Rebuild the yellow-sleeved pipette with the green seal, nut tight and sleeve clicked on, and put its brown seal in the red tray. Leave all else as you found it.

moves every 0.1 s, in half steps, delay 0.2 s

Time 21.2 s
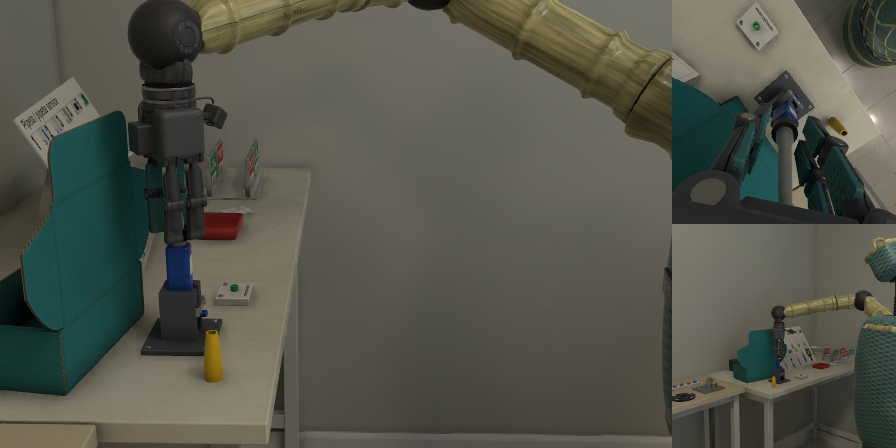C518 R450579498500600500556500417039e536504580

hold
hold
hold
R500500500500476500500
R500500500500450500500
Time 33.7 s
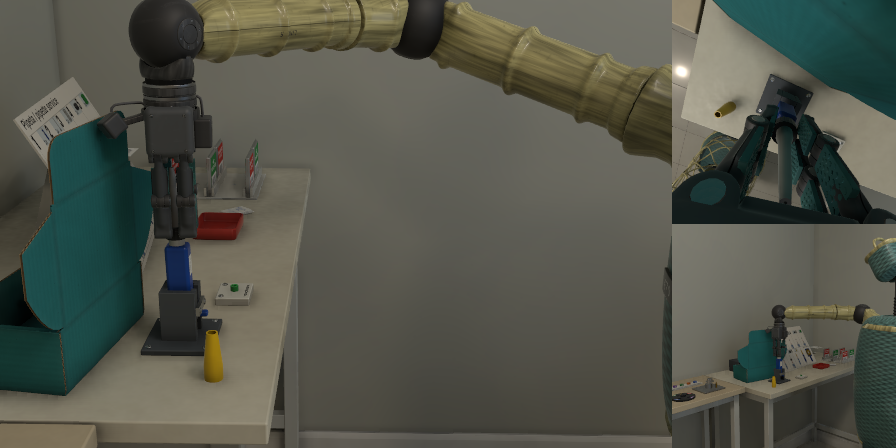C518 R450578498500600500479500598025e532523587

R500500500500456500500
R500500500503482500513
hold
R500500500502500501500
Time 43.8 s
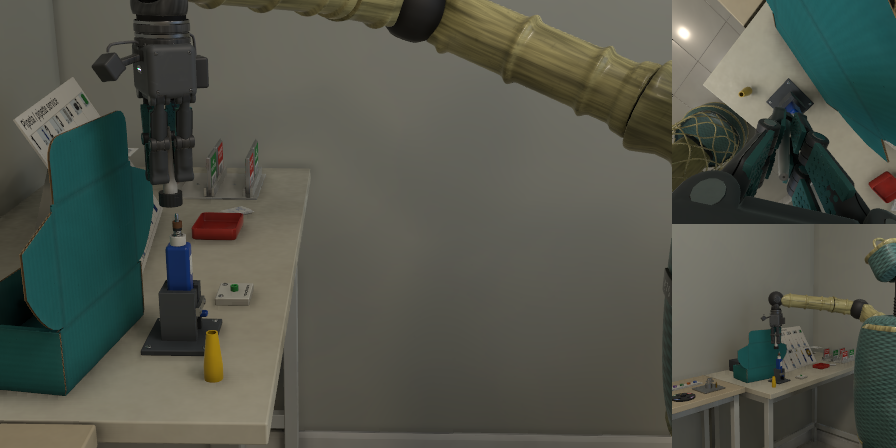C518 R450561489500600500458500591009e530516579

R497584452497534500500
R497586460499534502500
R499590470499536502500
R500590479500534500500
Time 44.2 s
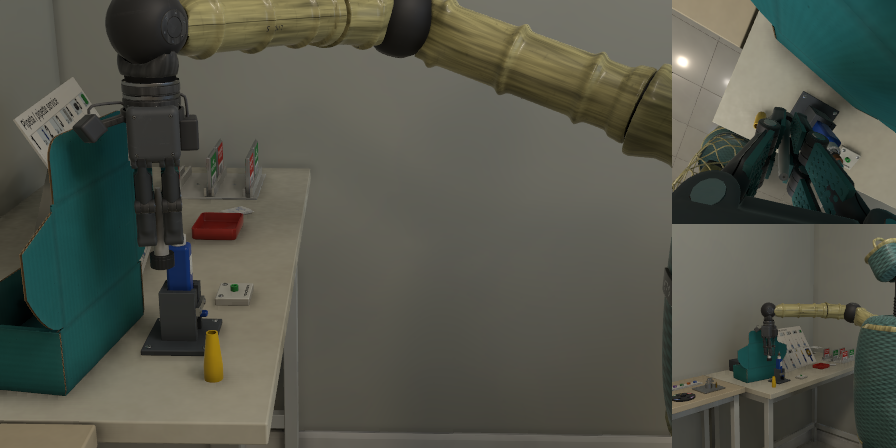C518 R449577477500600500482500598009e524522572

R499592489500532500500
R498588493500532500500
R500568497499524502500
R501544498499514502500
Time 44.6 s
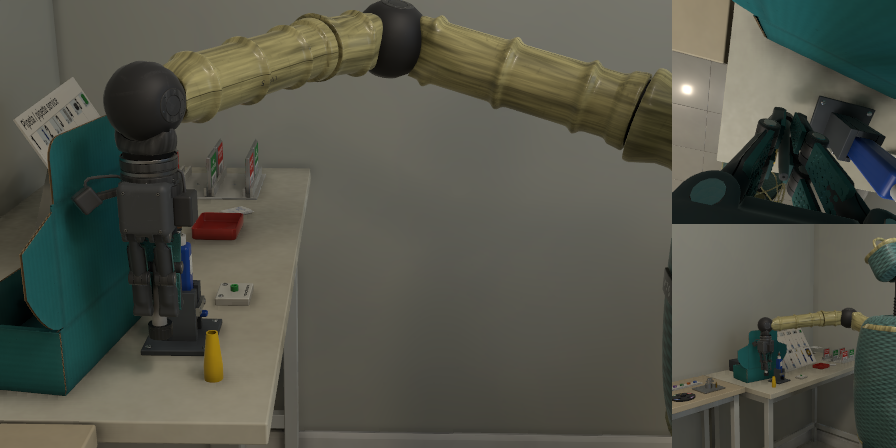C518 R449597472500600500508500600009e520529569

R503528500
R500520500500502500500
R500510500
R500502500
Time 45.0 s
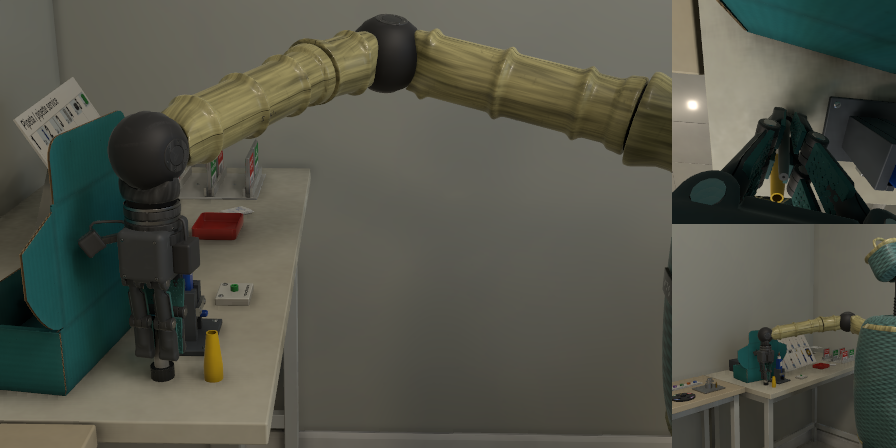C518 R449608472500600500520500598009e519534569

hold
hold
R500500500500500500527
hold
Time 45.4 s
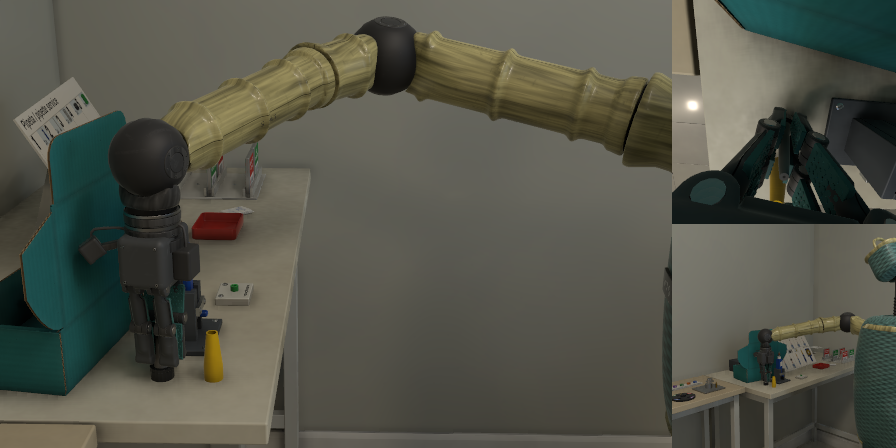C518 R449610472500600500521500598009e519535569

hold
hold
R501486498
R501464498
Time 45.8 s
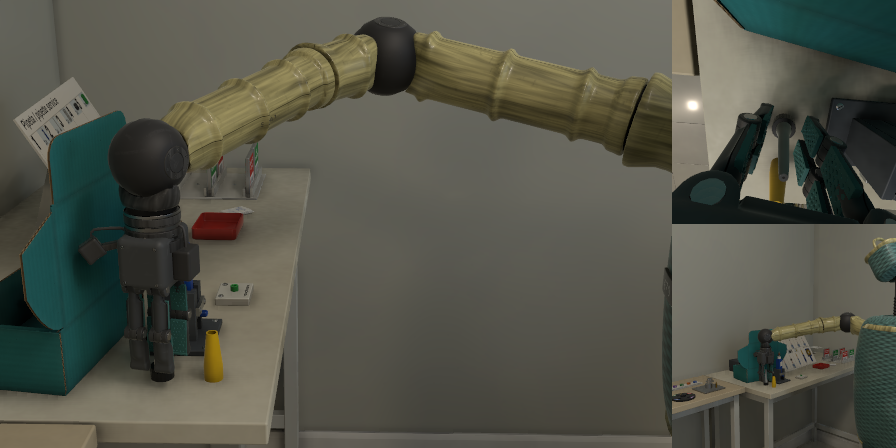C518 R449610472500600500521500598036e519535569

R500436500
R500416500
R500404503500500500493
R500400506
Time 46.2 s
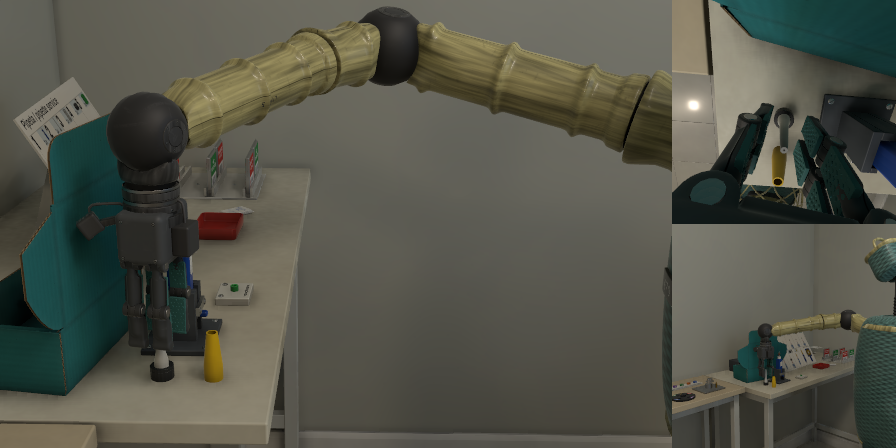C518 R449600472500600500521500598036e520531569

R503404518e515460508
R502410534e520466520
R502418552e526468531
R505430568e531472540
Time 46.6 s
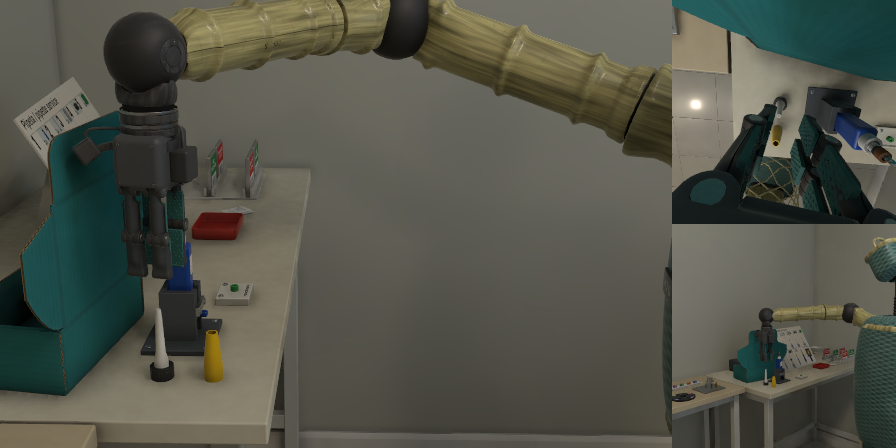C518 R449579475500600500521500598029e523521570

R505448579e533482550
R506470585e533496556
R503498569
R501526538
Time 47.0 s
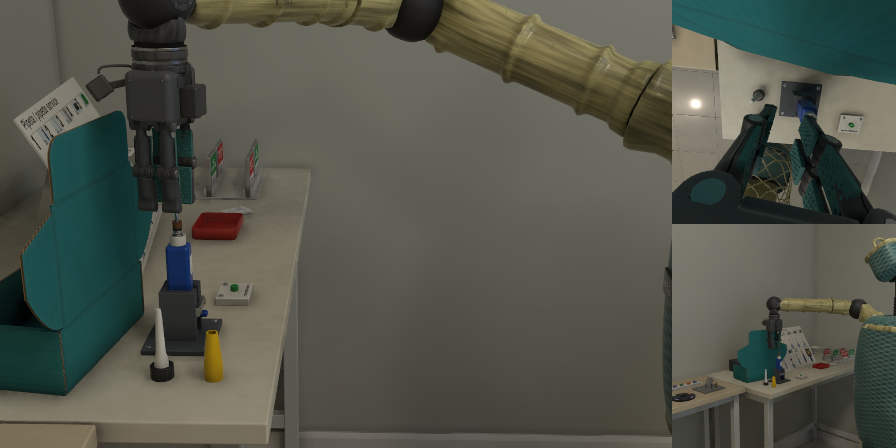C518 R450566490500600499521501598029e529516579

R501536511
R501528498
R501514498
hold
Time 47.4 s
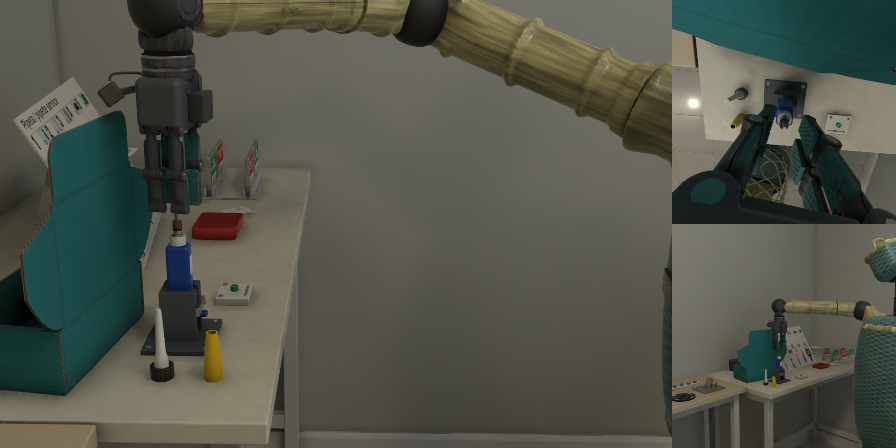C518 R450570497500600500521500598029e533518586

hold
hold
hold
R501510498
R501522498
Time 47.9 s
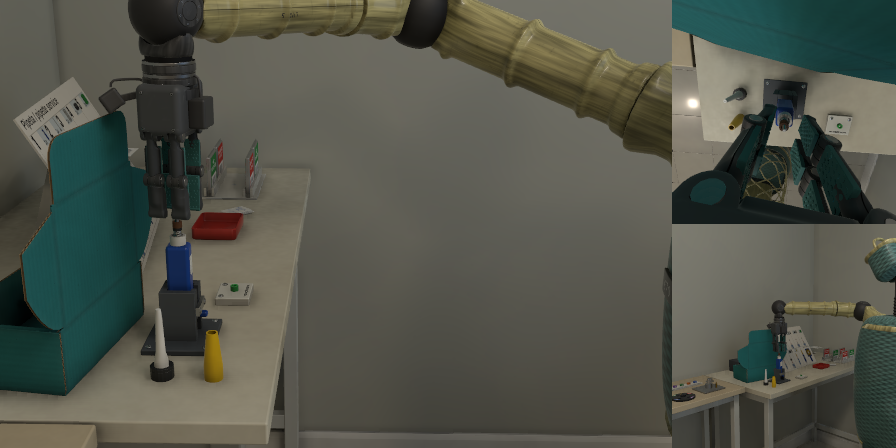C518 R451572497500600500521500598029e533519586

R501522498
R500514500
R500506500
hold
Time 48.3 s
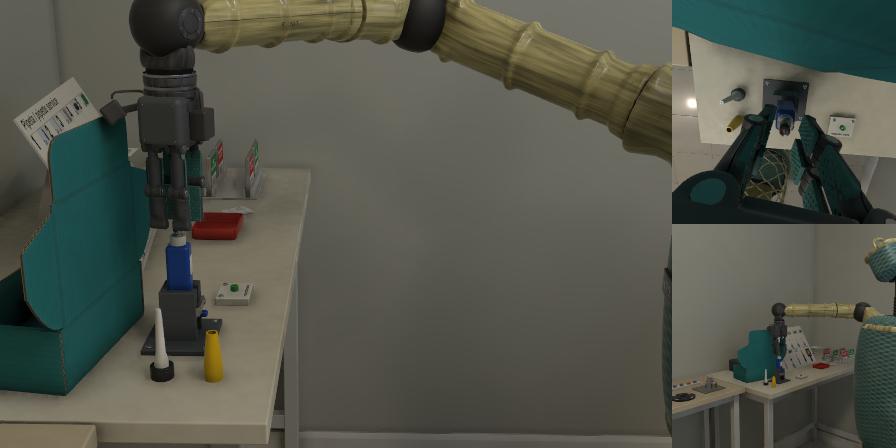C518 R451575497500600500520500598029e532520586

R500500500502500501471
hold
hold
hold
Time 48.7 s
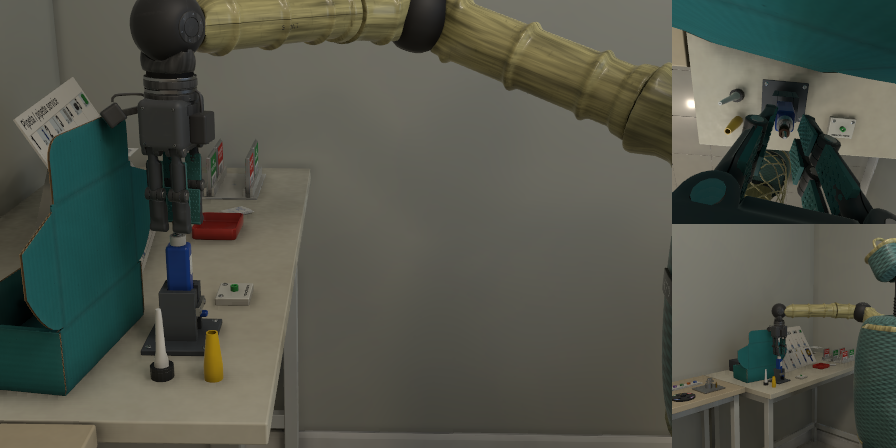C518 R451576497499600500520500598019e532521586

hold
hold
R501488498
R501478498500500497500
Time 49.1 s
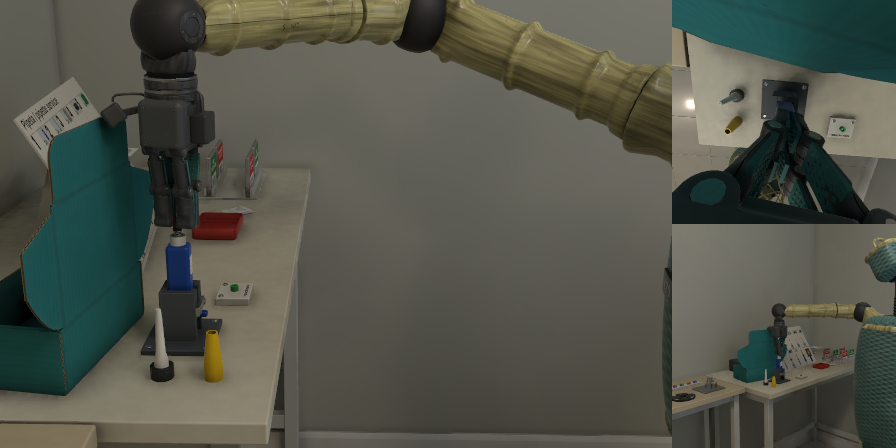C518 R451576497499600500520500598002e532521586

R498474499
R499472502500500500500
R500456518
R500444543
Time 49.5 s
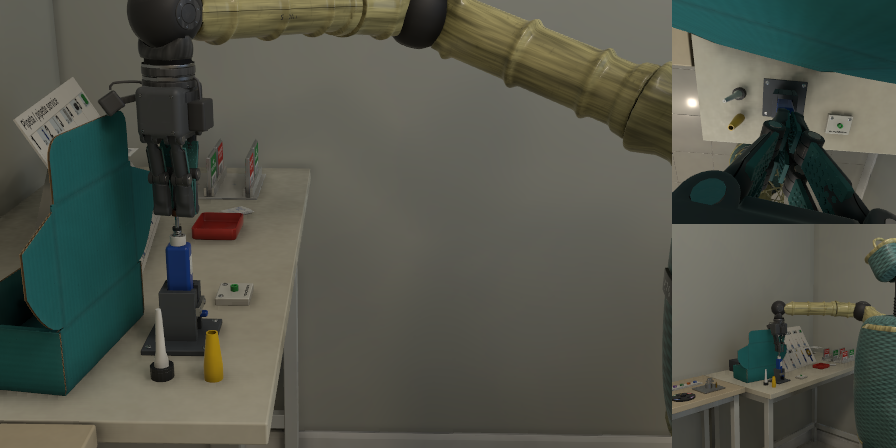C518 R451572497500600500521500598002e532519586

R498466575
R495500600
R495520612
R496520611
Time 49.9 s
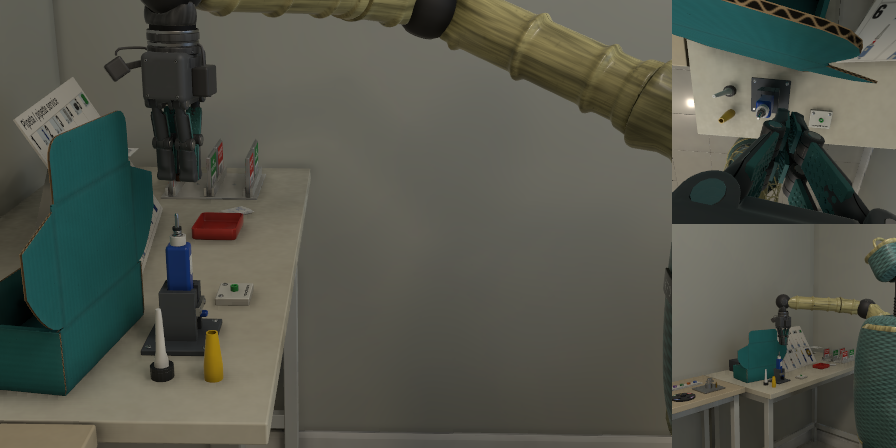C518 R450564509500600500521500598002e537516590

R497520609
R496520611e537526551
R495520609
R496520608
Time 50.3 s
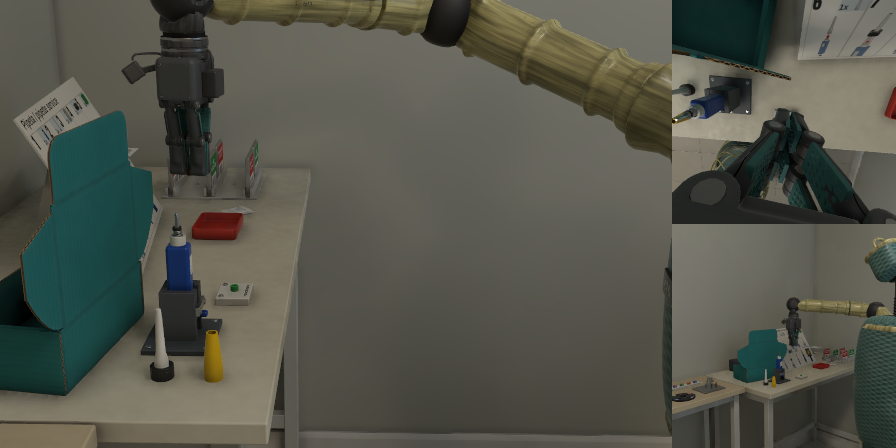C518 R449568533500600500520500598002e546520603

R496518608
R497518609
R496520608
R496520611
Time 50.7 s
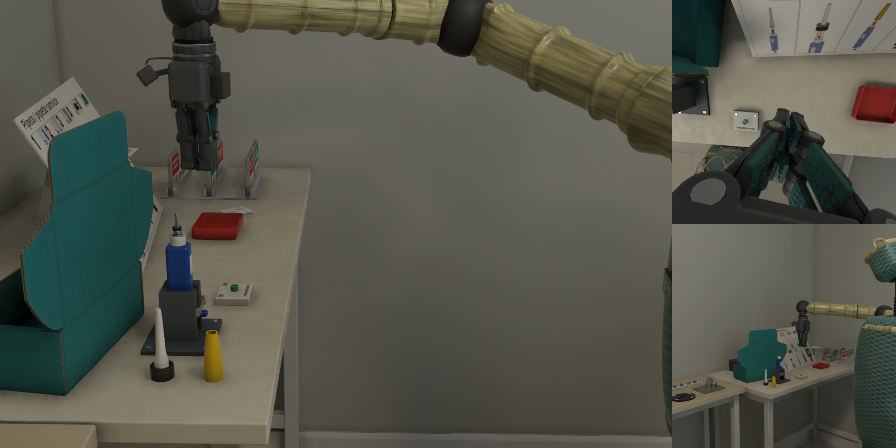C518 R448572557500600500520500598002e554525613

R496518608
R496518608e527522527
R496520608e524524524
R497522609
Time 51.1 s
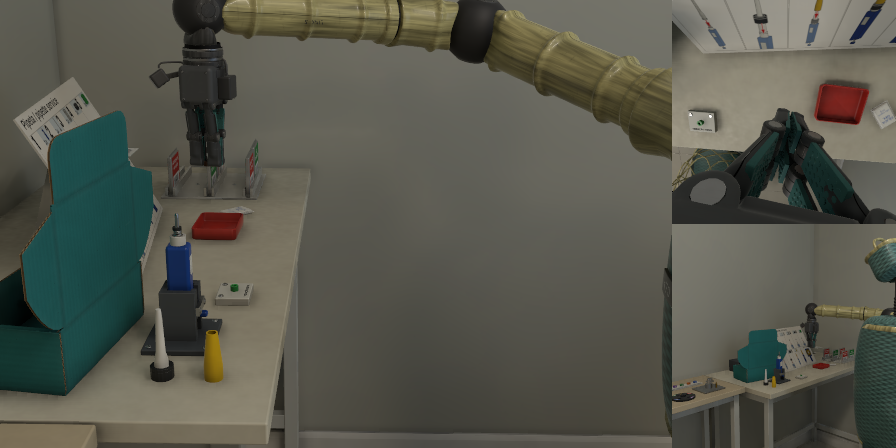C518 R447577581500600500520500598002e561529619

R497532601
R496544587
R497552556
R499548523
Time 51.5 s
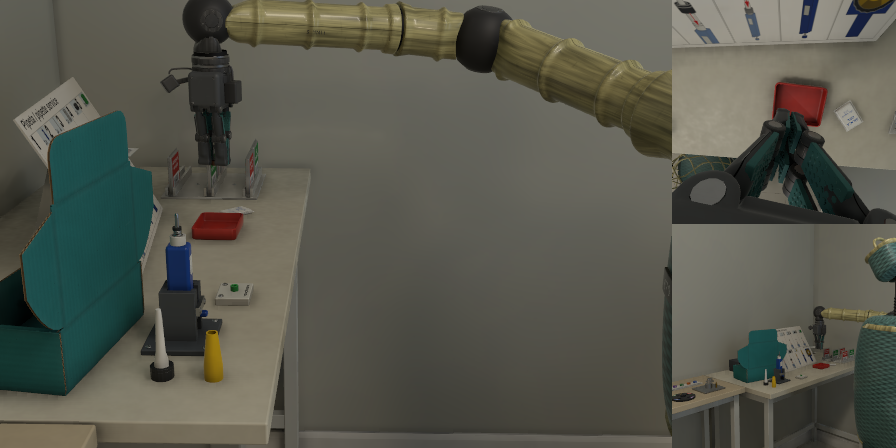C518 R447583604500600500521500598002e565533624

R500530503
hold
hold
hold
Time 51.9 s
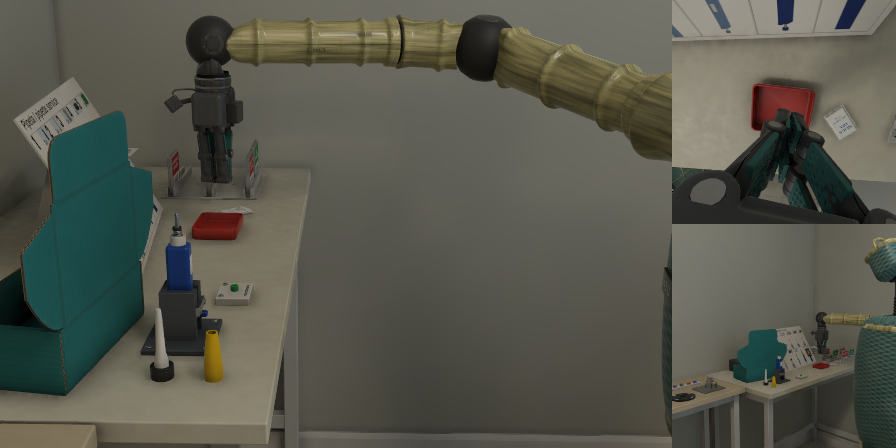C518 R446592610500600500520500598002e566537625

hold
hold
R500496497
R501496496
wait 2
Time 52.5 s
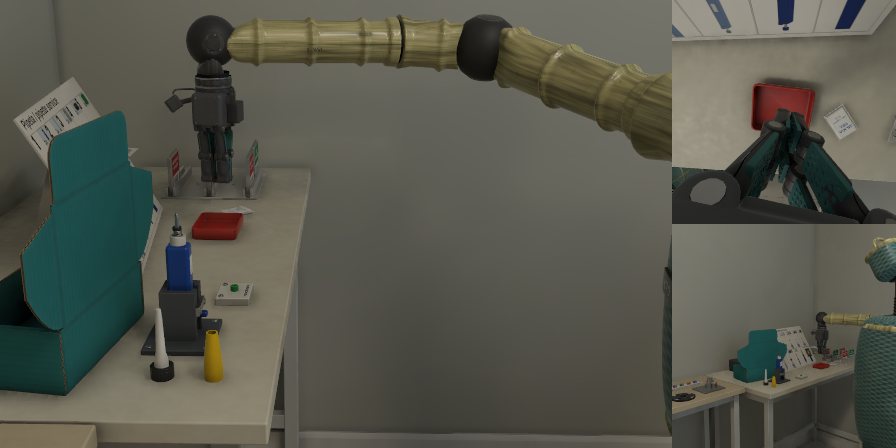C518 R446592610500600500521500598002e566537625

hold
R500518497
R500542494
R498566496
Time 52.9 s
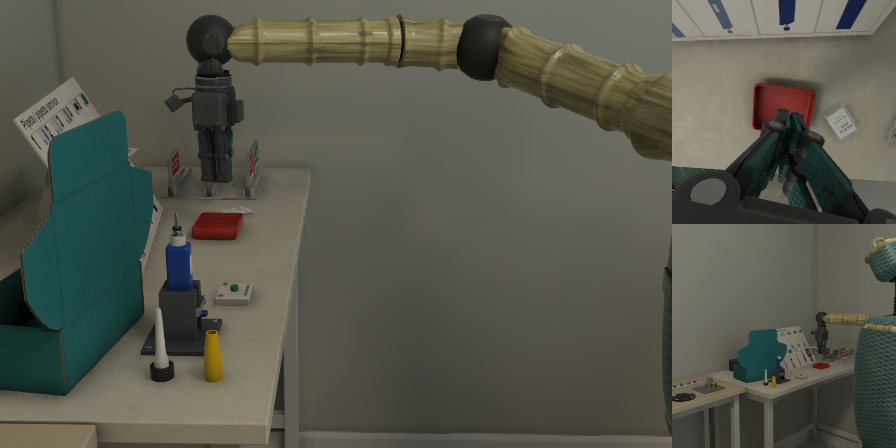C518 R446592609500600500521500598002e566537625

R500578497
R501570498
R501554498
R501532498
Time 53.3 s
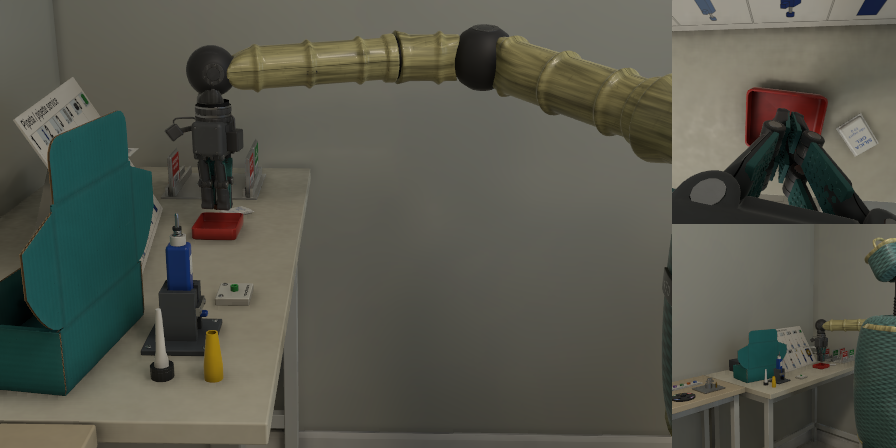C518 R446606609500600500521500598002e566541626

R501520498
hold
hold
hold
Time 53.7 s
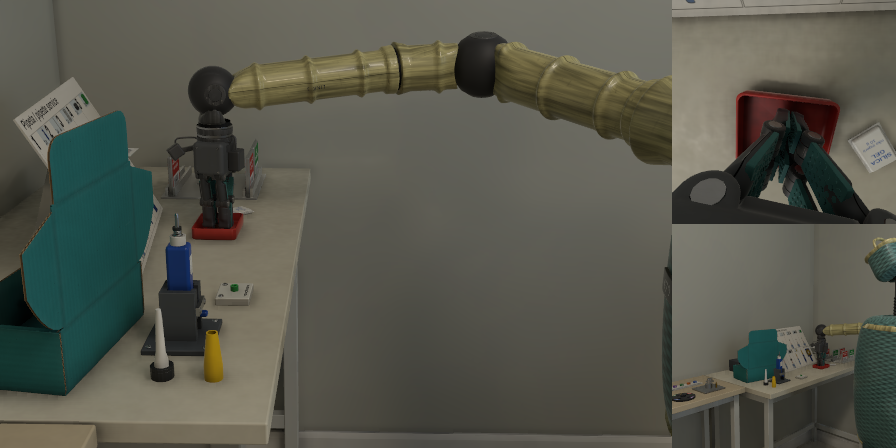C518 R446613609500600500521500598002e566545626

R500498497500500500510
R500500497500500500508
Re502508501
R500498500
R500492500500500500513
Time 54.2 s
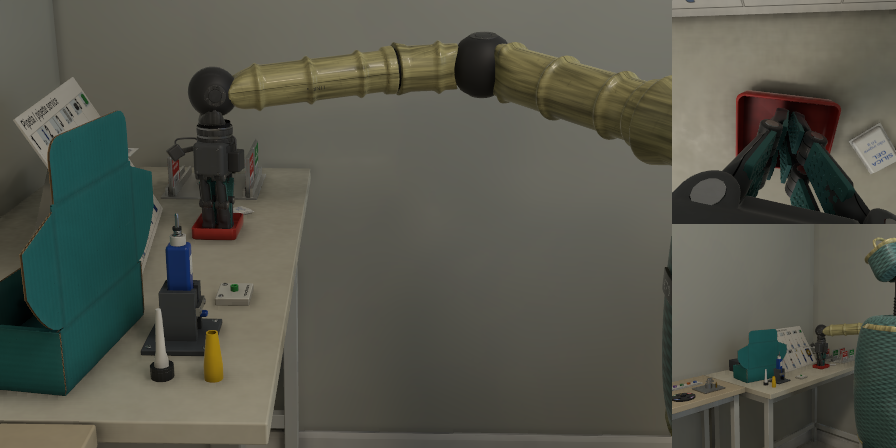C518 R446613609500600500521500598016e565545626

R501470498
R501446493
R505430470
R513432442
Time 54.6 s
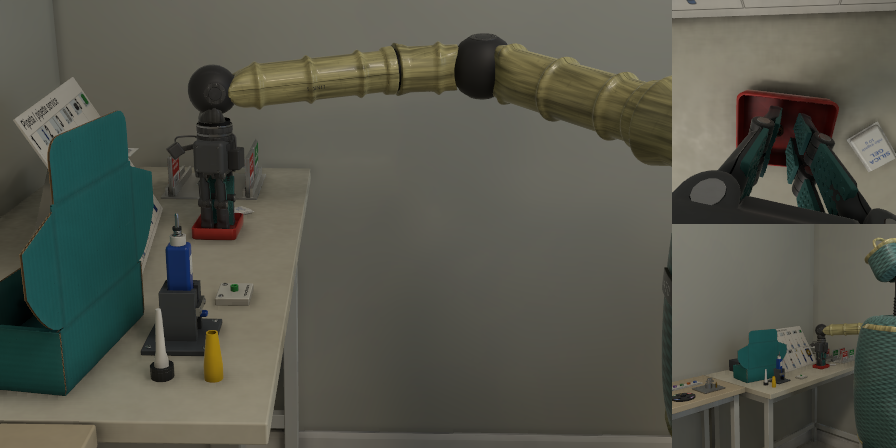C518 R446611609500600500521500598027e566545626

R518452415
R522478399
R523492392
R524496391e487496491
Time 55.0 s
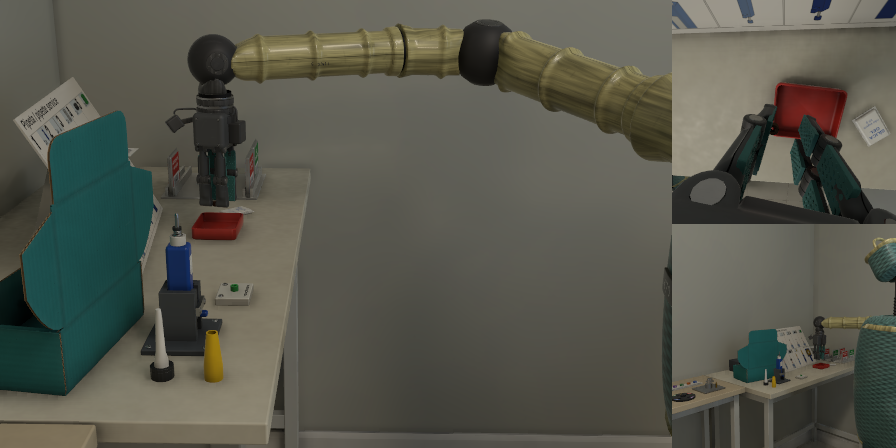C518 R449598598499600500521500598029e566539626

R525494392e485498490
R524494391498502499500
R522492389
R523492392
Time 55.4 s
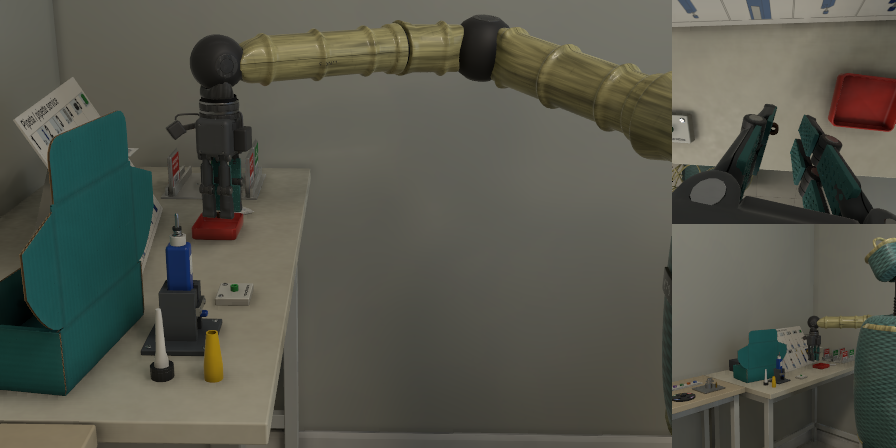C518 R454596575500600501521499598029e564537624

R524492391
R524496394
R520510398e466500473
R518526410e467508474
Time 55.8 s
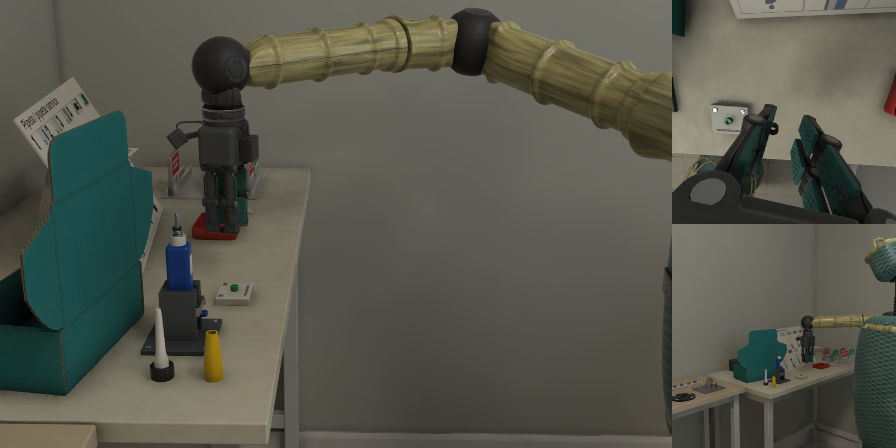C518 R459595551500600500522500598029e559534619

R513540440e476512482
R505542476e488520495
R502528494e496516502
hold
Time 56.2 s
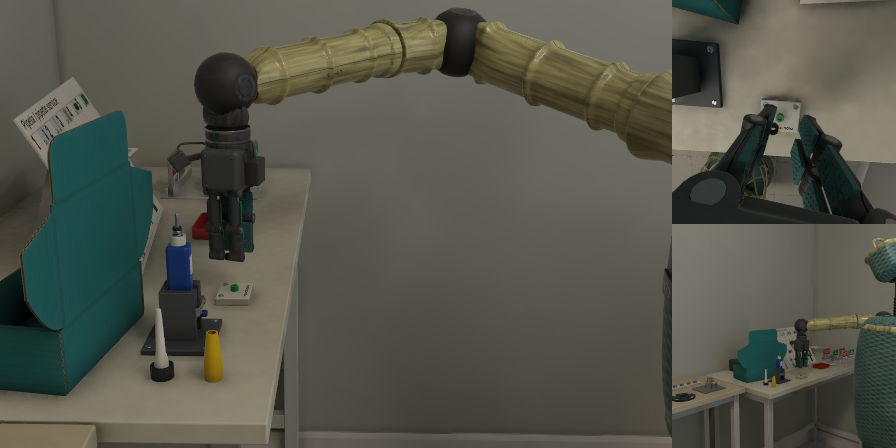C518 R463600533500600501521499598029e552534614

R500500500
hold
hold
hold
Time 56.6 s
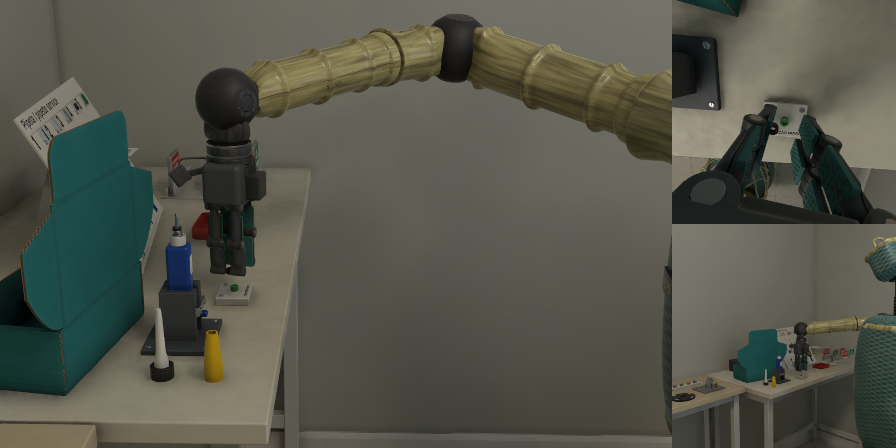C518 R463604532500600500521500598029e551536614

R500500500
R500500500
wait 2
R495498527
R488494556
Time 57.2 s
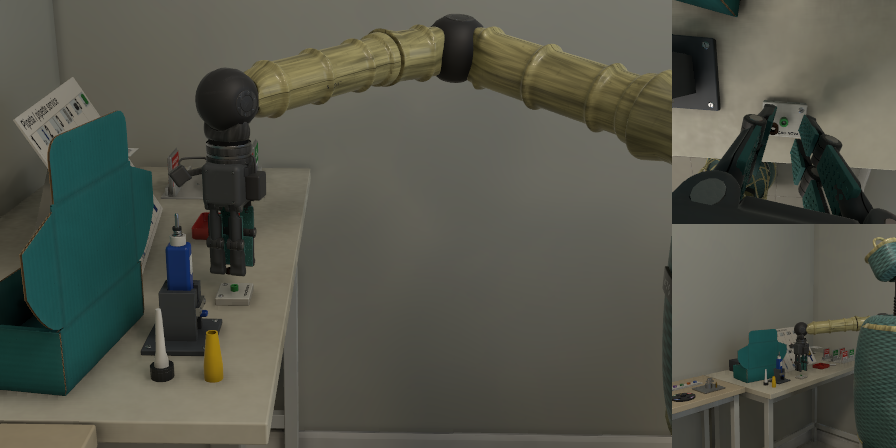C518 R463604533500600500521500598029e552536614

R483492583
R480492599
R477492605
R480492605
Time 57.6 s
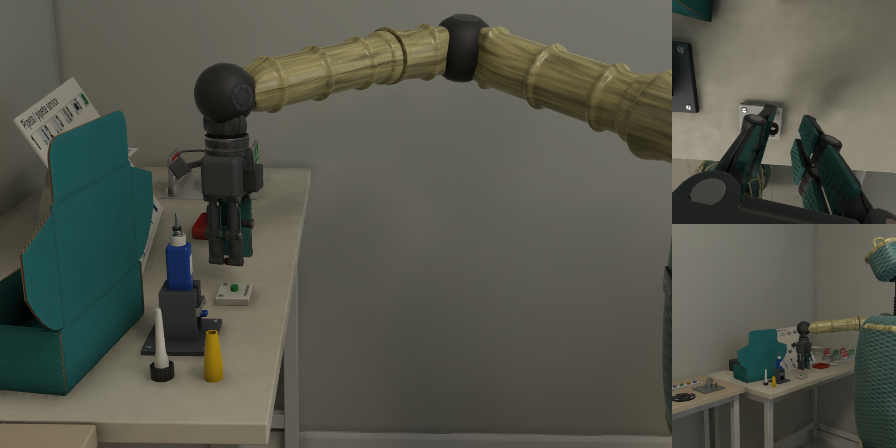C518 R461603543500600500521500598029e556537617

R480492605e528510522
R479492606e525512520
R477492605e519506514
R477490605e516504512
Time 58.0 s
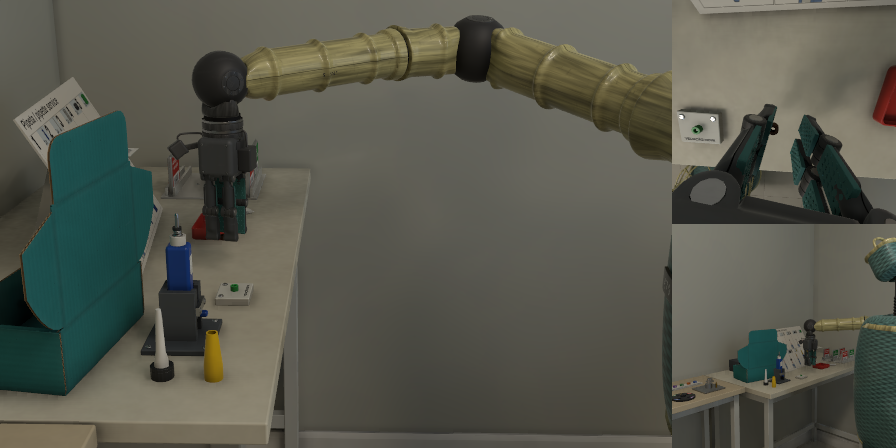C518 R456601566500600499521501598029e563538623

R479490603
R479494603
R477500605
R479512596
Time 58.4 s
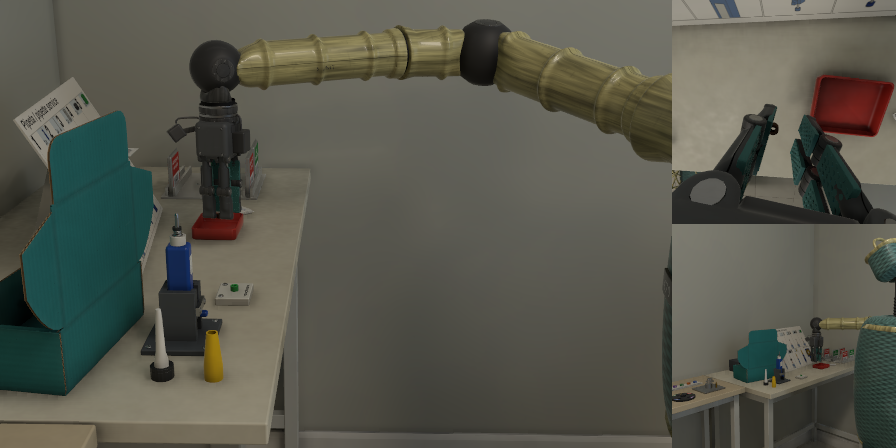C518 R451600590500600499521501598029e566539626

R486540568
R492566533
R496562510
R499540502
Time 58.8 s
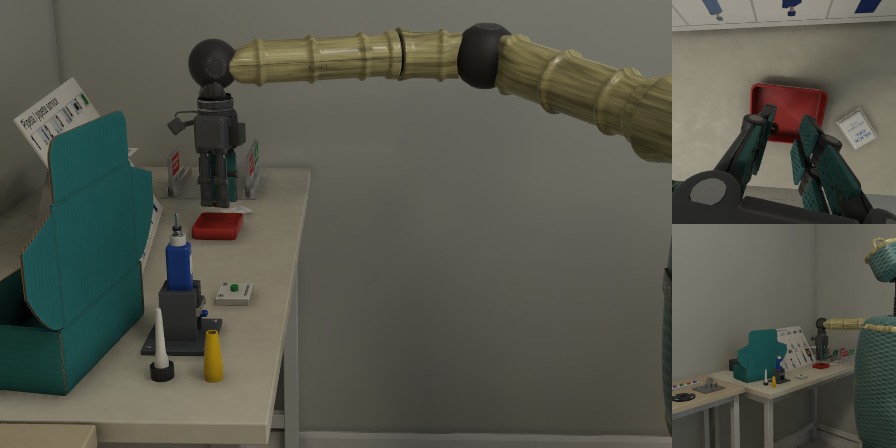C518 R447603609500600499521501598029e566541626

R501518496
R500508494
R500504494
R500504494
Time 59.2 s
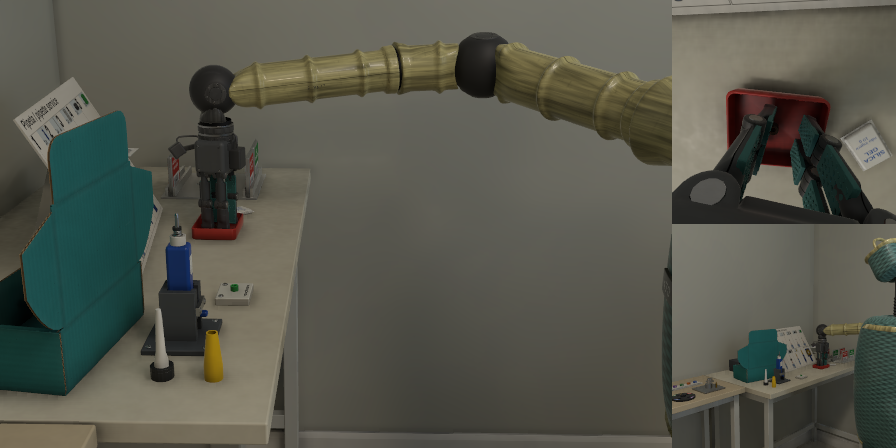C518 R447613611500600500521500598029e566545626

R501504496
R500506494
R500508494
hold
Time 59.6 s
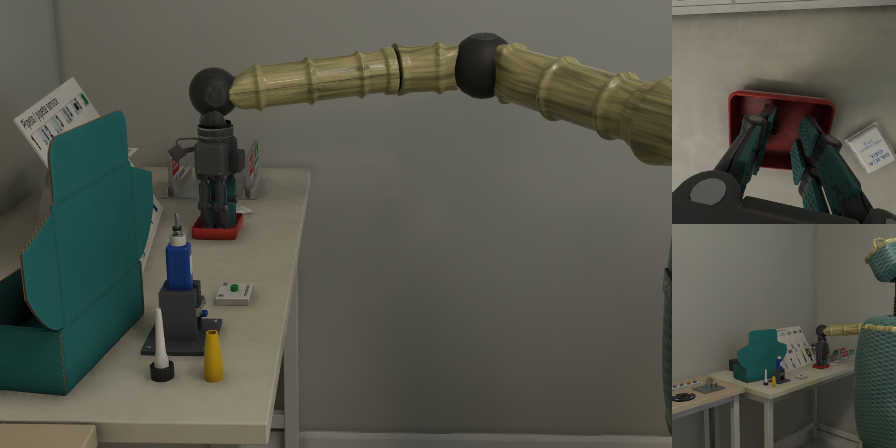C518 R447614610500600500521500598029e566545626

R500508497
hold
hold
R498500496
R500492494
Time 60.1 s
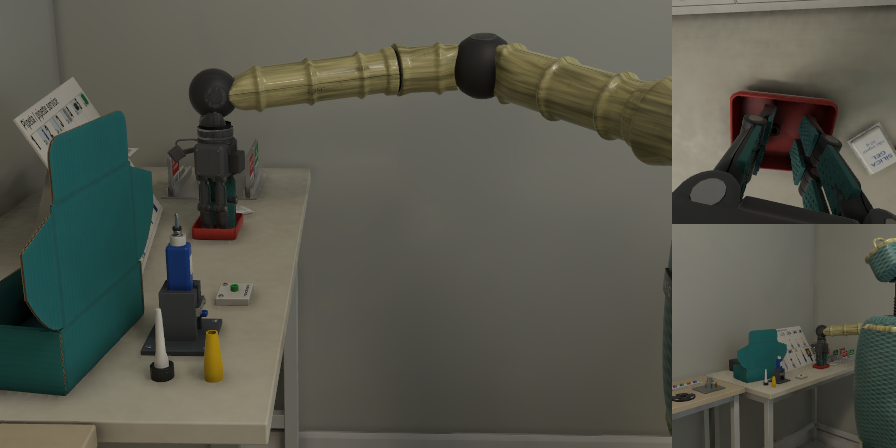C518 R446614610500600500521500598029e565545626

R500468494
R502440491e503484500
R506428468
R513432440
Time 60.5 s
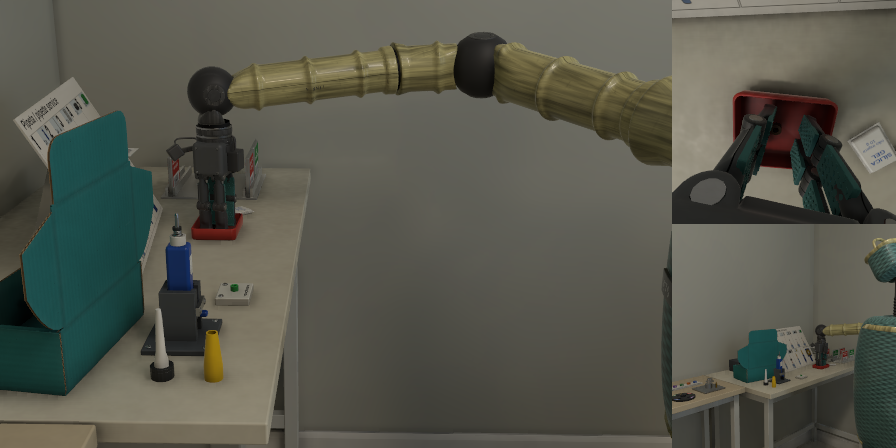C518 R446612609500600500521500598029e565544626

R518454415
R523478398
R523492392
R523496392
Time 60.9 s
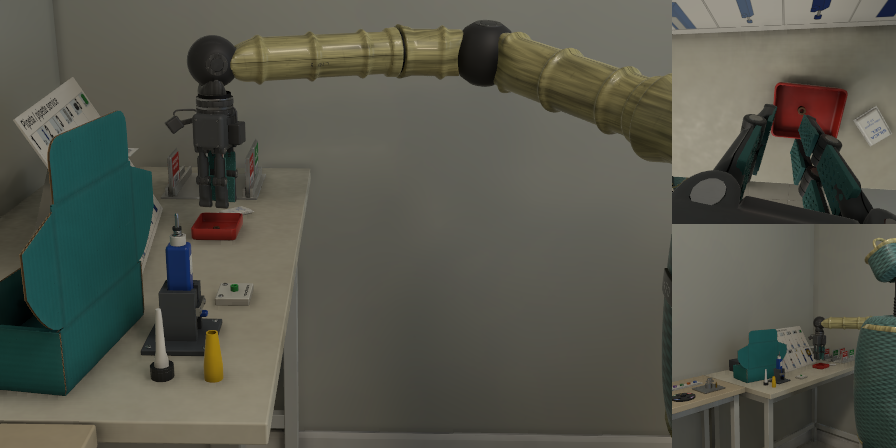C518 R449598598500600500521500598029e566539626

R524494391e485496490
R525492392
R524492391
R523492392
